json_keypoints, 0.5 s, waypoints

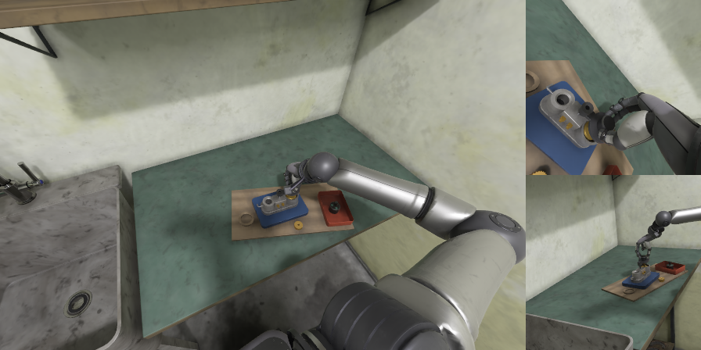R 442 -336 118, 0 0 -100, 98 -18 0, 20, tips 13 24 104, 20 57 105, 5 56 104, -8 36 47. Base. Head -30 48. Camera 118 -42 646, 58 -33 -74, -50 -87 0
{"arm": {"points": [441.8, -336.1, 237.8, 422.4, -332.2, 117.7, 461.8, -339.5, 117.8], "thumb": [13.1, 23.8, 104.0], "index": [20.3, 57.0, 104.9], "middle": [4.6, 55.9, 104.4], "ring": [-8.2, 35.8, 46.7]}, "base": [0.0, 0.0, 0.000], "head": [-0.524, 0.839]}

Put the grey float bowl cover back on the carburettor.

{"arm": {"points": [440.7, -336.0, 219.2, 428.6, -333.4, 99.2, 453.5, -338.0, 99.3], "thumb": [14.2, 38.0, 99.8], "index": [19.1, 49.8, 102.8], "middle": [4.5, 49.4, 101.9], "ring": [-8.1, 35.8, 46.6]}, "base": [-0.1, -0.1, 0.000], "head": [-0.521, 0.839]}
